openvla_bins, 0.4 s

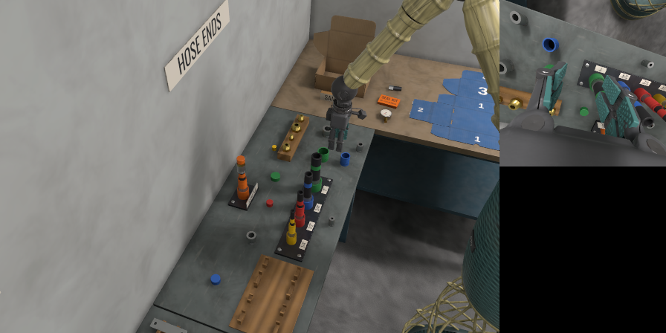R 321 -94 1710, 4 70 71, -38 67 -64, 59. Base. Camera 1388, -4 -69 -72

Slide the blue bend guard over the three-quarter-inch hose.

161 131 196 128 128 128 135 128 128 128
